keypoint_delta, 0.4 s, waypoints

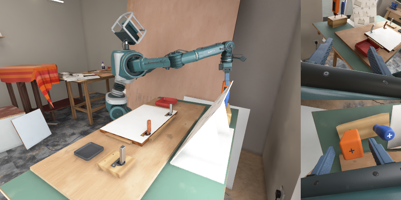R 467 208 956, 11 99 -5, -38 -1 -92, 72. L 190 182 1461, 26 21 -94, -96 0 -27, 74. Base. Camera 430, 0 32 95, 100 1 0

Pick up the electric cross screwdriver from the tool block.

R500553499501499499502499499 L500500500 B500500500
